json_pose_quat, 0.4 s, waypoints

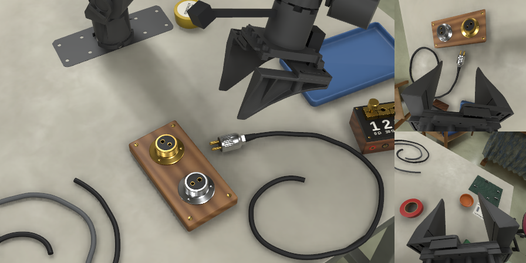R 303 -344 131, 76 45 -47, 63 -68 37, 75. L 340 375 88, 22 -41 -88, -94 16 -30, 75. Camera 781 107 696, -54 26 -80, 45 89 -2
{"right": {"position": [0.303, -0.344, 0.131], "rotation": [0.025, -0.758, -0.398, -0.516], "gripper": 0.075}, "left": {"position": [0.340, 0.375, 0.088], "rotation": [0.045, 0.603, -0.761, 0.236], "gripper": 0.075}}

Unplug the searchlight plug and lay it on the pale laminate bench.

{"right": {"position": [0.303, -0.345, 0.131]}, "left": {"position": [0.325, 0.382, 0.108], "rotation": [0.008, 0.594, -0.764, 0.251], "gripper": 0.074}}
